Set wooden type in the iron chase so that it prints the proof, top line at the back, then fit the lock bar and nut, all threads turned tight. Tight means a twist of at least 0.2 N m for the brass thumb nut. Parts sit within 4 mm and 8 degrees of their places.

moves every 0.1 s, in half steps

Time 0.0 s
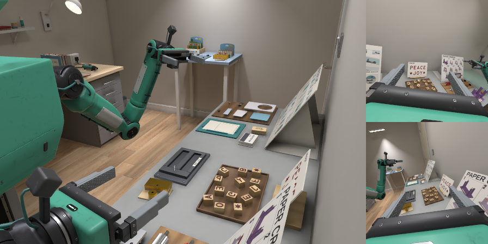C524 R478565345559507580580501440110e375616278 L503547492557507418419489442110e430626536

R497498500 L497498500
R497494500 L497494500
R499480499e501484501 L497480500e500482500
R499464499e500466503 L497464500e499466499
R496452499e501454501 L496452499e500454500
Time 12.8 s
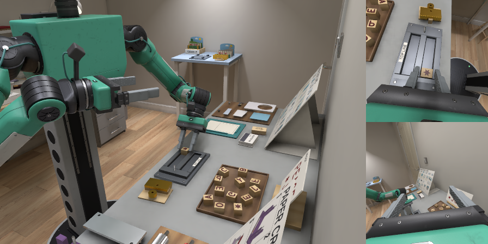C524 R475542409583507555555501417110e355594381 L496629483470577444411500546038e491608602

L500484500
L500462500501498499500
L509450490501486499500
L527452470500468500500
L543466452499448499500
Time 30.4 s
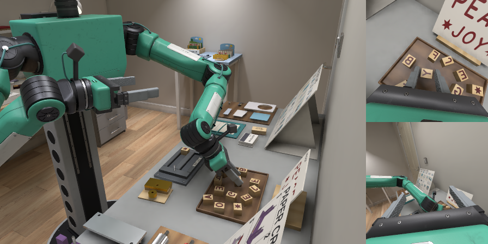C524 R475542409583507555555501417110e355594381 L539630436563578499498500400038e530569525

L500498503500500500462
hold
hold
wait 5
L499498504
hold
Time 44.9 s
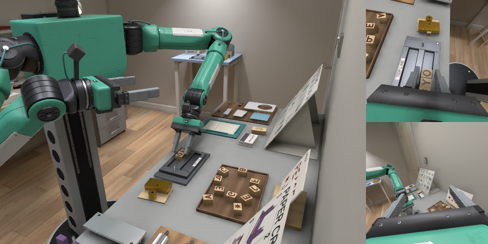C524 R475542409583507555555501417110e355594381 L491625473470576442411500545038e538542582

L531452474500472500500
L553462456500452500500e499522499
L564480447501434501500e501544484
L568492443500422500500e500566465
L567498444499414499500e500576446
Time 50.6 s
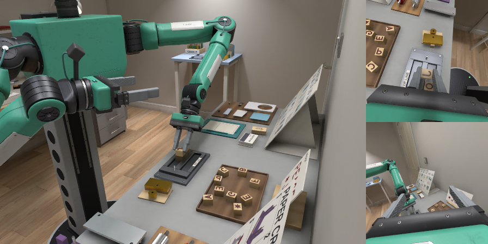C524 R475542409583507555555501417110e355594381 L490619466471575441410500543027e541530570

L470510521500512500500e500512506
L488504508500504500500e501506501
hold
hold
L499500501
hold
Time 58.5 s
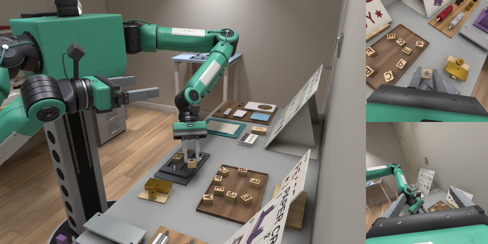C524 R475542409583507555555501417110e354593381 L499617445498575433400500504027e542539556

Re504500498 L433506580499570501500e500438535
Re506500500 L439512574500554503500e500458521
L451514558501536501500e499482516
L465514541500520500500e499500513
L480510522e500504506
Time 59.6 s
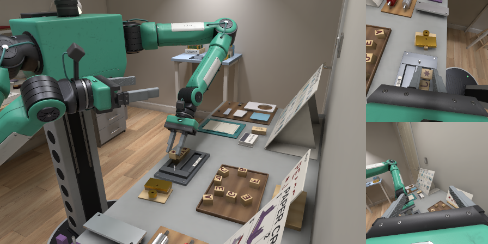C524 R475542409583507555555501417110e354593381 L485621463469574441411499546027e541532565

L497516500500500497500
L497522500
L499526501
L499526501
L497524503
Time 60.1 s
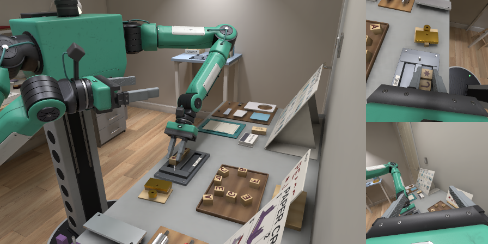C524 R475542409583507555555501417110e354593381 L485627462469575441411500546027e541538564

L497516503
L500510503
L500504503
L500500506
hold
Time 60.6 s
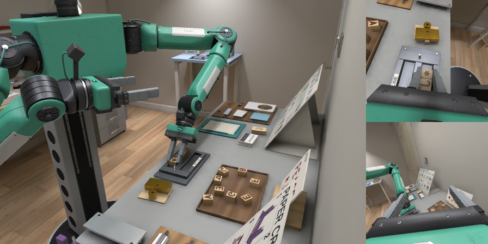C524 R475542409583507555555501417110e354593381 L485629463469574441411500546027e541540565

hold
hold
L499500501500500500511
hold
hold
L497500503
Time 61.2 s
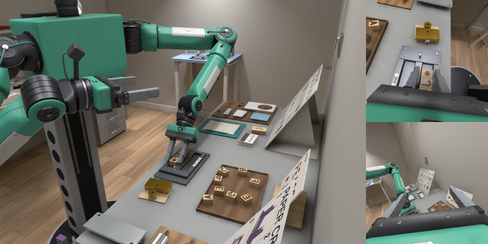C524 R475542409583507555555501417110e354593381 L485629463469574440411500546037e541540565

L497488503
L497466503e502462491
L514450488500496500500e504450487
L538448464500486500500e502456483
L559460443500474500500
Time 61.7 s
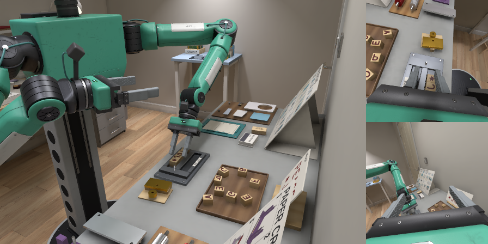C524 R475542409583507555555501417110e355593381 L491620458474574439408500540038e541532564

L577480429500464500500
L587496425501456501500e501538472
L589498422500450500500e499544459
L589498419500446500500e498550452
L589498422500444500500e496548445
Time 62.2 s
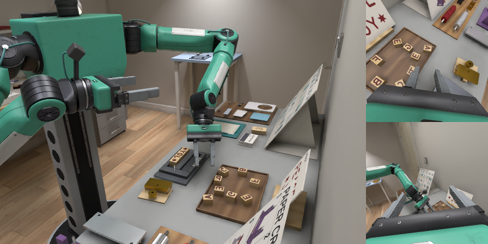C524 R475542409583507555555501417110e354593381 L514618437501575434400499497038e541541556

L589500422500446497500e494540435
L589498422500450497500e490534424
L585502426500456500500e489524426
L576506434500464500500e486522428
L561506447499476499500e487514440
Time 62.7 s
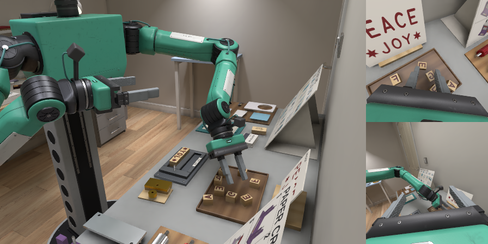C524 R475542409583507555555501417110e354593381 L535620416526576440409499459038e539548538

L543506464499486499500
L527502479499492499500
hold
L503500500
hold
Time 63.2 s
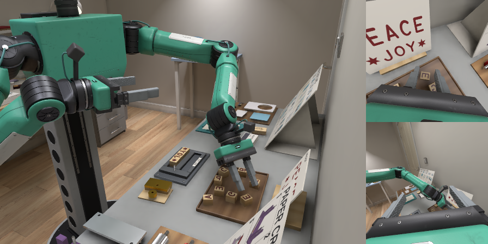C524 R475542409583507555555501417110e354593381 L540620412529575441411499455038e537549532

hold
L497518503
L497536503500500497500
L500540503
L499532501
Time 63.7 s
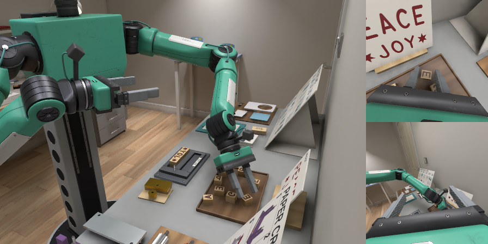C524 R475542409583507555555501417110e354593381 L541627412530575441411500455038e536554531

L499522501
L499512501
hold
hold
L497498503500500500462
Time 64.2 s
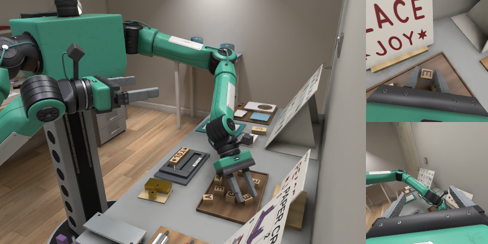C524 R475542409583507555555501417110e354593381 L540630412530575441411500455036e536556531

hold
L500498503
hold
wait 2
L499476501e504480496
L496452504500502500500
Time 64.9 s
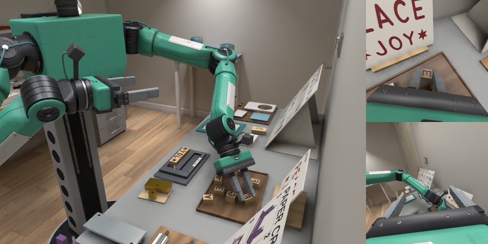C524 R475542409583507555555501417110e354593381 L540629412530575441411500455027e536554531

L486436525500508500500
L472438552500518500500
L457458580500530500500e520458583
L447484598500540500500e515466594
L442498606500548503500e509464600
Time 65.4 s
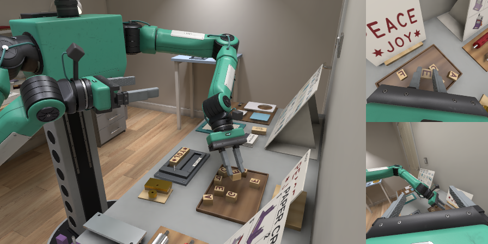C524 R475542409583507555555501417110e354593381 L532617427518575436403501474027e541544549

L440500608500554503500e505450593
L439500607501558501500e501434579
Re504502501 L439502607501558501500e496428564
Re504500501 L442500604500552500500e491454567
Re503500500 L446502599500546500500e487484574
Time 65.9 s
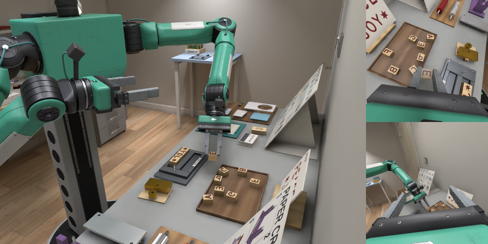C524 R475542409583507555555501417110e355593381 L517617455485575436403500523027e541530571

L447508592501538501500e485504570
L451514585500530500500
L461516567500520500500
L471514550500512500500
L483508528
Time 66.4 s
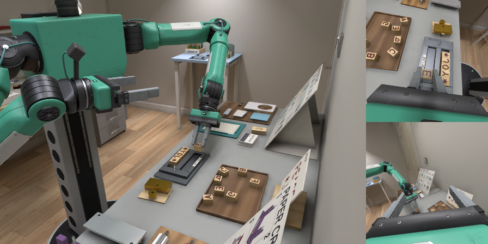C524 R475542409583507555555501417110e354593381 L507620475470575441411500546027e537533588

hold
hold
hold
L497498500
hold
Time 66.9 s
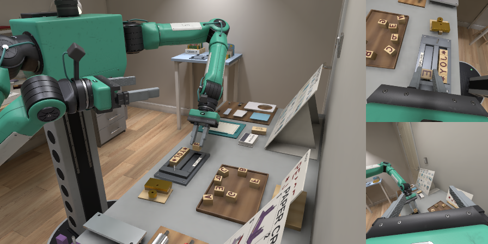C524 R475542409583507555555501417110e354593381 L506621477470575441411500546027e536533589

L497504500
L496510499501500501500
L496520499
L497524500
L499526501e501522496
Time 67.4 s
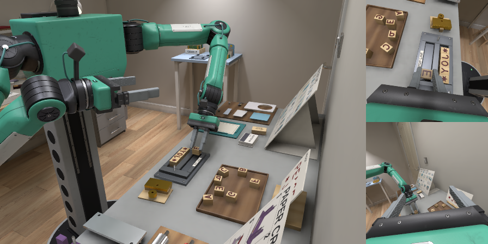C524 R475542409583507555555501417110e354593381 L506625476469575442411499546027e537535587

L497524503e500524497
L499518504e499522499
L499510501e500512500
L500504503e500506497
L499502504
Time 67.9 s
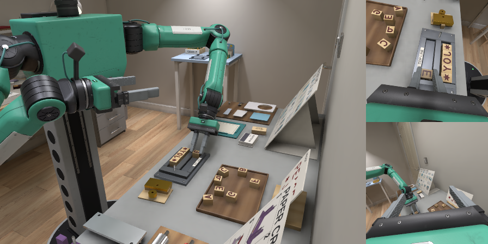C524 R475542409583507555555501417110e354593381 L506629477469575441411500546027e537539588

L499502504
hold
hold
L499498501500500500500
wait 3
L497498500500500500511
hold
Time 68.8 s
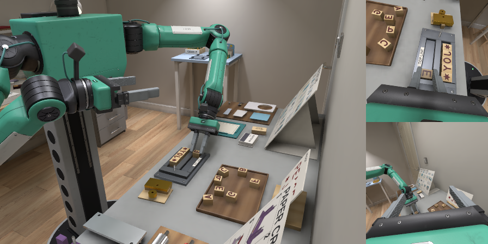C524 R475542409583507555555501417110e354593381 L506629477469575441411500546030e536539588

hold
hold
R500502503500500500460 L499494501
R511518512499500501460 L499474504501500499500
R525536523496500504460 L505454510501496499500
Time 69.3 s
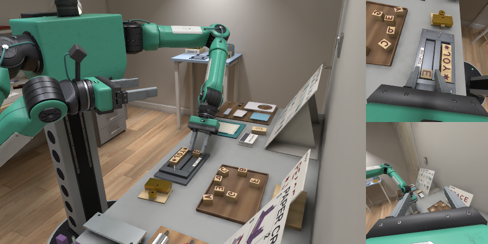C524 R476544410583508555555501417074e355594381 L506627477469575441411500546038e536538589

R540558536493500510464 L525442526500480500500
R552574544489498515500 L546442547500462500500
R559584551485498519500 L563454565503442500500
R562588553483498522500 L573466574503428500500
R562590553482498526500 L576472577503422500500
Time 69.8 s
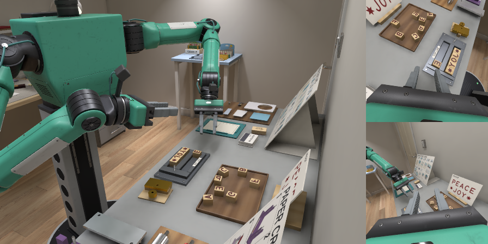C524 R491564421580525555556501417038e366595383 L520614490495576435400500507038e526534611

R564592552479498529500 L575474575501422501500
R562592551476498530500 L572474570500432500500
R562592551476498530500 L564478563501448499500
R562590551479498529500 L549482550503466500500
R563590549480500528500 L534486534500480500500
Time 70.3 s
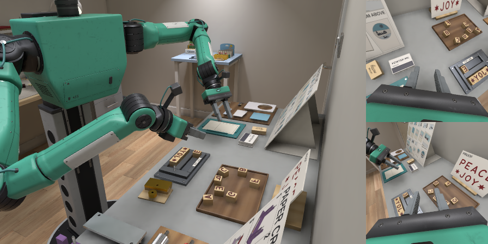C524 R509590435567556549558500419038e389594386 L538608507529577443411500455038e514535626

R562590551480500525500 L516492518500490500500
R561588549480498522500
R555580544484498518500
R546568539489500512500e561506549
R534550531493500507500
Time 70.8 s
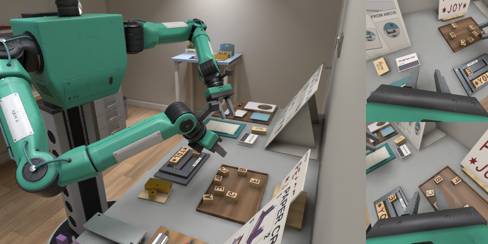C524 R526612447554574540559500420038e410593397 L541608509531577445413500451038e512535627

R522534520496500504500
R509516508
R500504503
hold
hold
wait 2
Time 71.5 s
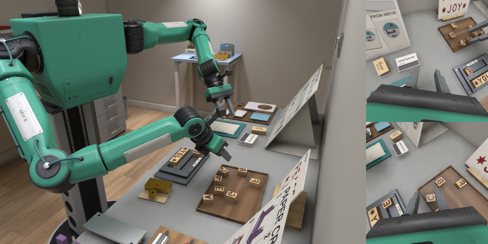C524 R529617450552576538559500420038e414594401 L541607509531577444413500451038e512535627

R496496499 L497498497
hold
R496496499
hold
hold
R497502500
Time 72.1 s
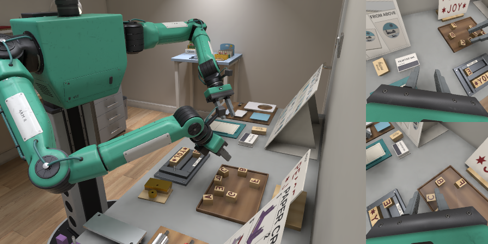C524 R529617450552576538559500420038e413594400 L541608509531577444413500451038e513535627

R501528496
R505554491503502500500
R504554493
R500538497
R497522500
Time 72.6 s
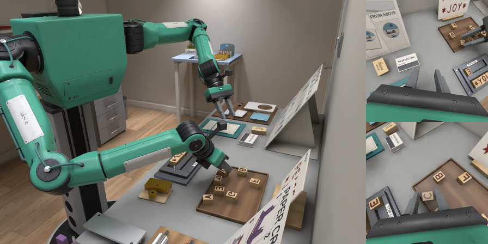C524 R530629449552576539559501419038e412597403 L541608509531577444413500451038e513535627

R497512500
hold
hold
R497498500500500500462
hold
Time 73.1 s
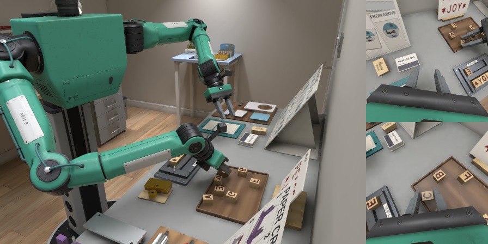C524 R530630449553576539559501419027e411598403 L541608509531577444413500451038e513535627

hold
hold
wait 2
R497474500
R493450502499498499500
R475438518499488499500
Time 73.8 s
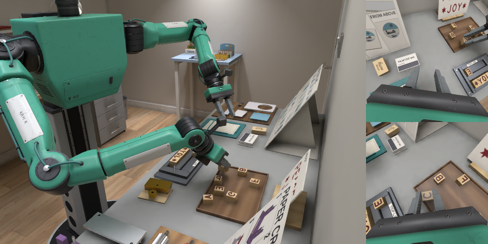C524 R529623450552576539560500420027e412596402 L541608509531577444413500451038e513535627

R453442544500476500500
R431464564500462500500
R418488576500452500500e491506498
R419504575500452500500e490512505
R428510567500460500500e492512506
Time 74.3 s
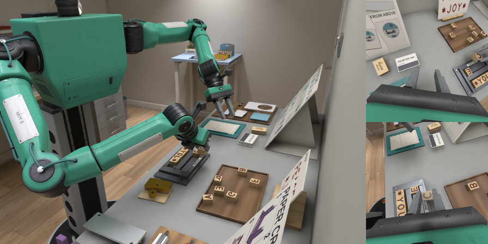C524 R511618467536576555584499446027e409596399 L541607509531577444413500451038e513535627

R442514553501474501500e492512506
R459514536501488501500e492514506
R477506520500496500500e496508504
Re500502503
hold
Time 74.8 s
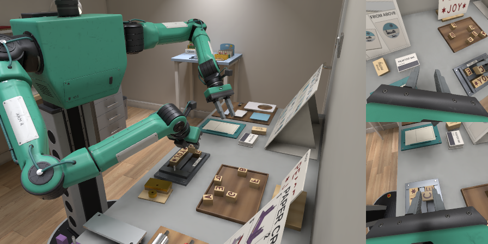C524 R505620474530576557589499454027e407598400 L541607509531577444413500451038e513535627

hold
R504504496
R508508494
R507508495
R501510499500500500500
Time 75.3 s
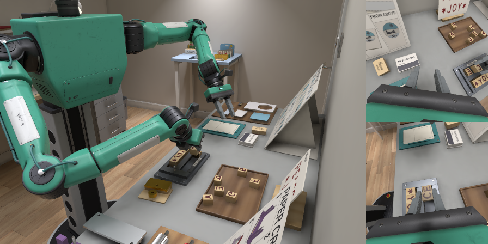C524 R506622473530576558589500454027e408598400 L541608509531577444413500451038e513535627

R497516500
R497524500
R497526500
R497524500
R499518499
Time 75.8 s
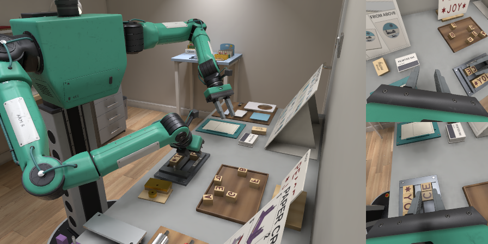C524 R506628473530576558589500454027e407600402 L541607509531577444413500451038e513535627

R499510501
R500504503
R502504504
hold
hold
hold
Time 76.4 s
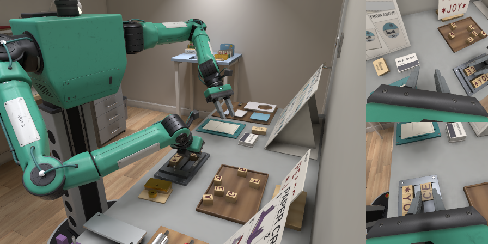C524 R506629474530576558589500454027e407600402 L541607509531577444413500451038e513535627

R499498499500500500500
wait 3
R497498500
R497498500500500500500
hold
hold
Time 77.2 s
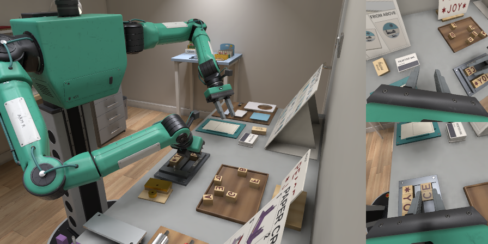C524 R506629474530576558589501454027e407600402 L541608509531577444413500451038e513535627

R497498500500500500511
hold
hold
hold
R499492499
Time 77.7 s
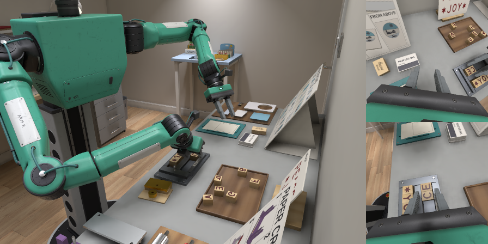C524 R506628474529576558589501454038e407600402 L541608509531577444413500451038e513535627

R499474499499502499500
R500458492499508499500
R504458469500528500500
R506466446500552500500
R506480433500572500500
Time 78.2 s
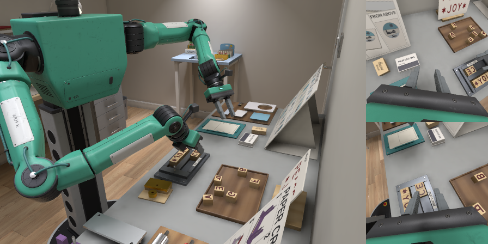C524 R508620465544576547573500431038e404599398 L541608509531577444413500451038e513535627

R508492429500584500500e455534508
R508498432500592500500
R508498437500594500500
R508498440499592499500
R506502443499590501500e524506524
